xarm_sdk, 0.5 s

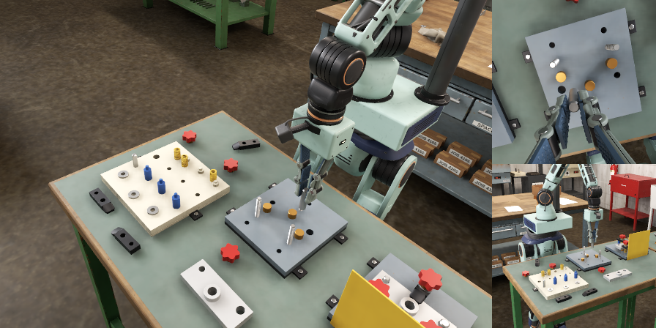R 399 124 998, 0 -1 -100, -2 -100 1, 15. Base. Camera 907 434 1543, -55 -53 -65, -73 68 7
arm.set_servo_cartesian([399.2, 123.8, 997.9, 179.7, 0.0, -0.9])
arm.set_gripper_position(90)
base.move(0.0, 0.0, 0.0)

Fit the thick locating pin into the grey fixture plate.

arm.set_servo_cartesian([391.5, 152.0, 955.5, 180.1, 0.0, -0.4])
arm.set_gripper_position(0)
base.move(-0.1, 0.0, 0.0)
